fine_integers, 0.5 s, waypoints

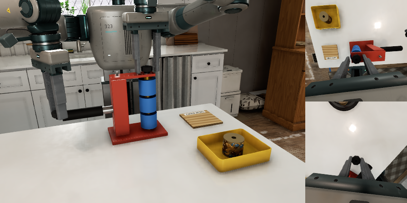R 666 -228 145, 1 0 -100, -85 -52 -1, 32. L 559 34 222, 0 0 -100, 17 -98 0, 52. Base. Camera 1287 -101 388, -92 19 -35, 21 98 -2
66596,-22750,14454,-27356,15364,-54,3241,55948,3408,22204,31277,2749,-64,5152,0,0,0

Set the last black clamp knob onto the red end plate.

62741,-16442,25288,-31095,4607,-11,2242,55134,7127,28094,31305,2759,-20,7952,13,-16,-3
